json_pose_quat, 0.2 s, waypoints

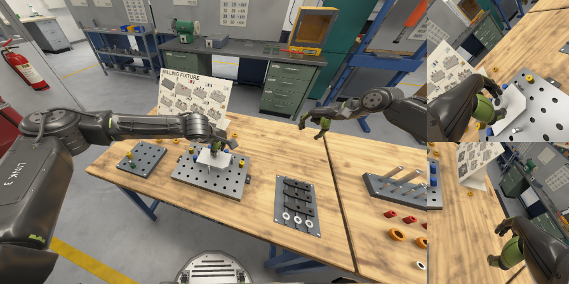R 541 -401 166, 0 0 -100, 91 42 0, 52, tips 15 13 124, 23 80 125, 6 81 126, -10 40 66, -21 39 60. L 486 -27 116, 0 1 -100, -86 51 0, 30, tips 14 -24 124, 24 -69 125, 6 -69 125, -10 -40 66, -21 -39 59. Base. Head -1 46. Camera 104 -4 568, 69 -1 -72, -2 -100 0
{"right": {"position": [0.541, -0.401, 0.166], "rotation": [0.001, 0.539, 0.843, 0.001], "gripper": 0.052, "thumb": [0.015, 0.013, 0.124], "index": [0.023, 0.080, 0.125], "middle": [0.006, 0.081, 0.126], "ring": [-0.010, 0.040, 0.066], "little": [-0.021, 0.039, 0.060]}, "left": {"position": [0.486, -0.027, 0.116], "rotation": [0.003, -0.495, 0.869, 0.004], "gripper": 0.030, "thumb": [0.014, -0.024, 0.124], "index": [0.024, -0.069, 0.125], "middle": [0.006, -0.069, 0.125], "ring": [-0.010, -0.040, 0.066], "little": [-0.021, -0.039, 0.059]}, "base": [0.000, 0.000, 0.000], "head": [-0.018, 0.804]}

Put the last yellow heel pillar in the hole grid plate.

{"right": {"position": [0.540, -0.402, 0.166], "rotation": [0.001, 0.539, 0.842, 0.001], "ring": [-0.010, 0.040, 0.065]}, "left": {"position": [0.493, 0.027, 0.115], "rotation": [0.000, -0.511, 0.860, 0.007], "thumb": [0.015, -0.023, 0.124], "little": [-0.021, -0.039, 0.060]}}
